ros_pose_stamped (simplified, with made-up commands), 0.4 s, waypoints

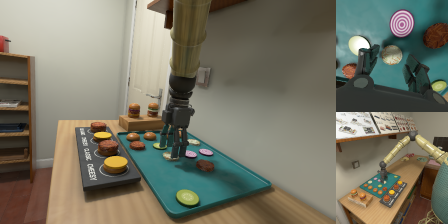R 762 -75 41, 0 0 -100, -6 -100 0, 71. Base. Camera 415 -539 285, 54 81 -21, 84 -53 14
pose: {position: {x: 0.7615, y: -0.0749, z: 0.0408}, orientation: {x: 1.000, y: -0.030, z: -0.001, w: 0.000}}
gripper: {position: 0.0705}
base: {forward: 0.0000, left: 0.0000, turn_left: 0.000}

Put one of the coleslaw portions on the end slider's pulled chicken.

pose: {position: {x: 0.7622, y: -0.0748, z: 0.0238}, orientation: {x: 1.000, y: -0.030, z: 0.000, w: 0.000}}
base: {forward: 0.0001, left: 0.0000, turn_left: 0.000}
